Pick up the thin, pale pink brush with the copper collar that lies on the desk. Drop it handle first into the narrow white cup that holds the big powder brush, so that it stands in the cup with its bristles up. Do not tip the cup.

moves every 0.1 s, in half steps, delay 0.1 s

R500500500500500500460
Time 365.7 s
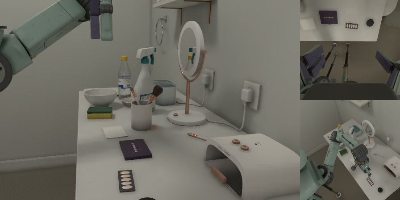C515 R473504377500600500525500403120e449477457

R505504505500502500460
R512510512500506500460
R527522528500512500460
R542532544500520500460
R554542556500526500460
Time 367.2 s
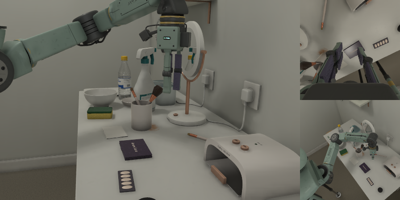C515 R513537417499600500460499408038e446498473

R559560561502528498500e507528505
R557566559502526498500e513540504
R556570555500524498500e514542502
R549568548500522498500e514540500
R544568543502520498500e510540500
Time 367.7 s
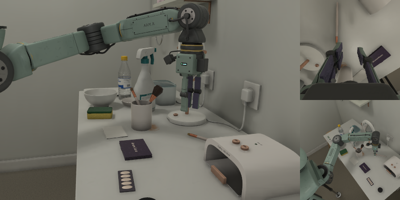C515 R528555433499600500440499420038e449508474

R532556531502514498500e510528498
R519538517500508498500
R510518509500504498500
hold
hold
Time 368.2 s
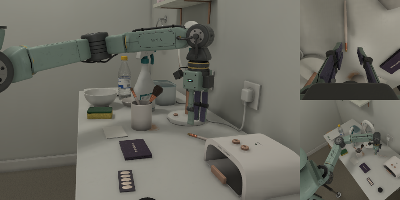C515 R533564438500600500433500425038e450513474

hold
R502500500
R505508505
R508518509
R508534511
R508546509
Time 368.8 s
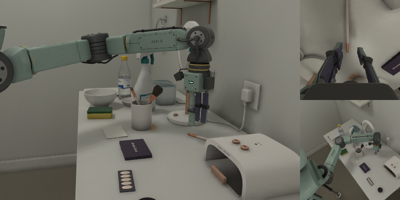C515 R534566439500600500434500425038e450514474

R505546505
R502534500500500500486
R500526500e496508503
R498520500
R500510500
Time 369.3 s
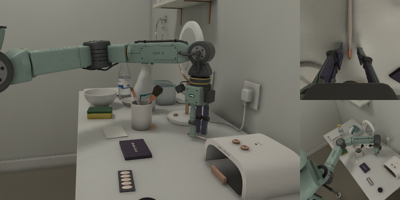C515 R535577440500600500434500425034e451519474

hold
hold
R500500500500500500476
hold
hold
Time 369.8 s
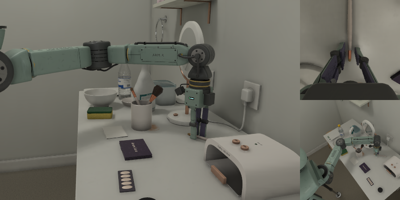C515 R535578440500600500434500425023e451520474

hold
hold
hold
hold
hold
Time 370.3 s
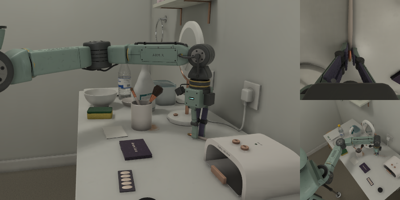C515 R535578440500600500434500425009e451520474

hold
hold
R498486500
R498468498
R490444488500492500500
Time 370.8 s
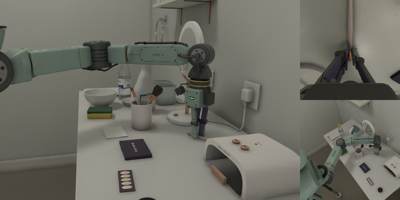C515 R535577440500600500434500425008e451519474

R478424477500480500500e492456501
R467414473502466502500e486448502
R463414472503454504500e489448498
R465424475501444506500e491452495
R467438483501440506500e493460495
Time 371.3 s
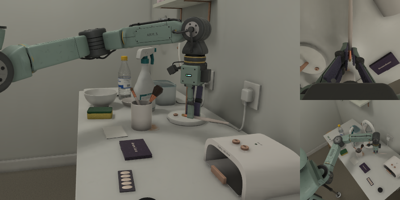C515 R527555434499600501458501409008e448506474

R470450491501438508500e489468498
R473456495499436508500e489468498
R475460496499436508500e489470498
R475464498497436509500e488474500
R475468498497440509500e484476503
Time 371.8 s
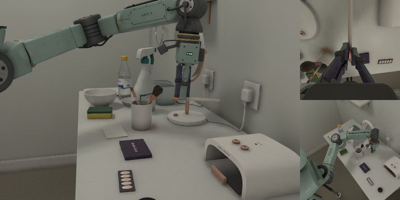C515 R519542432492600499516500401008e445497474

R476468500497440509500e482478503
R478468500495438507500e479480506
R478470502493436507500e475480508
R478472502493438507500e471482511
R476474502491440508500e468484514
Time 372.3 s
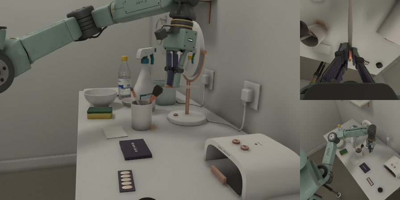C515 R514534432489599490564499423008e440492475

R476474502487440508500e462486517
R476474502483438509500e457490520
R476474504481442507500e449496525
R476474504476442504500e445516534
R477476506472442501500e440540543
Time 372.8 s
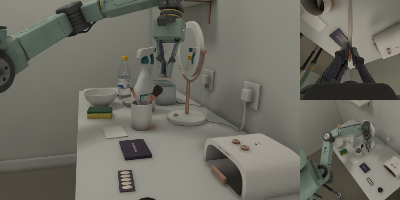C515 R506526432494595470597498475008e426490482

R477480508469446499500e428538541
R477482510466450494500
R477482510463452488500
R476484512460454482500
R478490516460458478500
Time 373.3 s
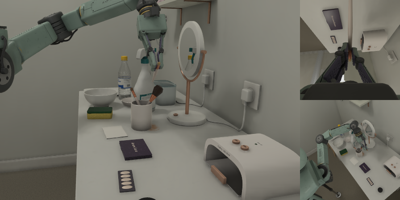C515 R500521435521581445596492526008e401502492

R479494518461460472500
R477500522464460468500e379590506
R474512527470462467500e377592493
R475524531477466470500
R482530525484480480500
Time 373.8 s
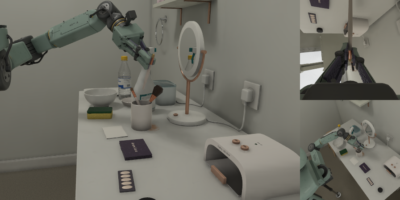C515 R494521440558552438578483560008e376521494

R489524516495492493500
R497516509500498500500
hold
R500502500500500500500
hold
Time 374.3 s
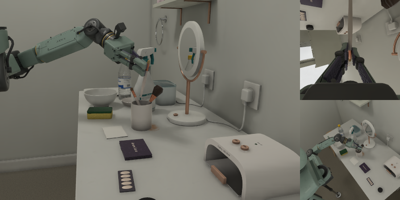C515 R492526444569542441570481568008e365532491

hold
R499508504
R496520511
R491540520
R488554526
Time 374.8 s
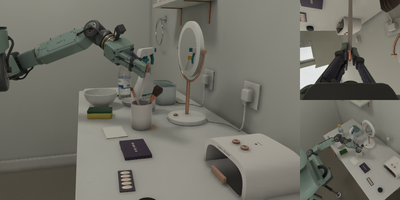C515 R491529445569542441570481569008e364536490

R487558529e479538485
R488554526e477530486
R490542522
R493536517
R494526513
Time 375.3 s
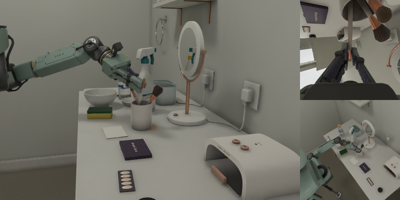C515 R488542452569542441570481569008e360544487

R495520509
R497512507
hold
hold
hold
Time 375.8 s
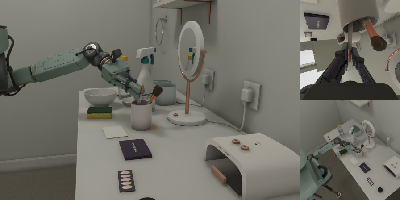C515 R487547454569542441570481569008e358547486

R500498500500500500522
hold
hold
hold
hold
hold
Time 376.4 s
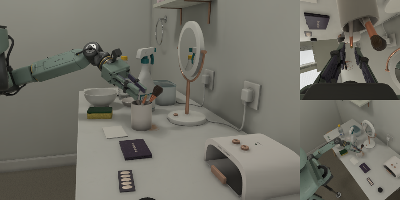C515 R487547454569542441570481569031e358547486

R496496503
R489490508
R477478520
R465464530
R461448535
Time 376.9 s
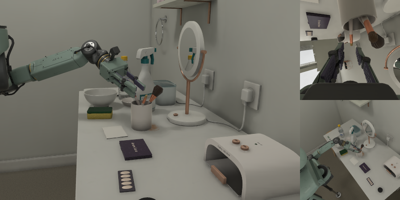C515 R484544456569542441570481569030e357547485

R461432533e482466499
R468424526e489458504
R473420523e497456507
R482434515e501468506
R490456510e501476504
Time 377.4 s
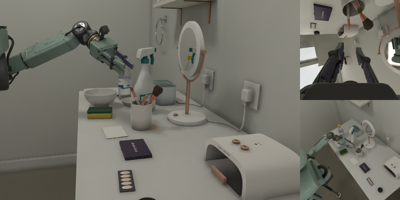C515 R475526464569542441570481569030e352538485

R495476505
hold
R500498500
hold
hold
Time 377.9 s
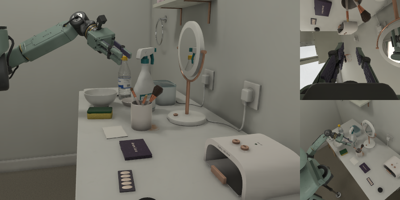C515 R473519466569542441570481569030e352535485

hold
hold
hold
hold
hold
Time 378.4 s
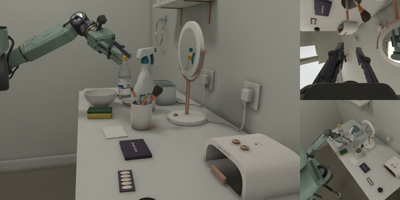C515 R473519466569542441570481569030e352535485

hold
hold
hold
hold
hold
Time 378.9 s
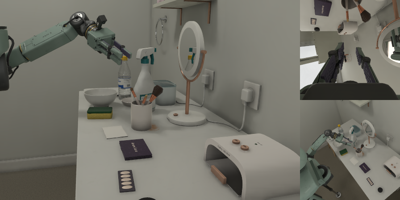C515 R473519466569542441570481569030e352535485

done
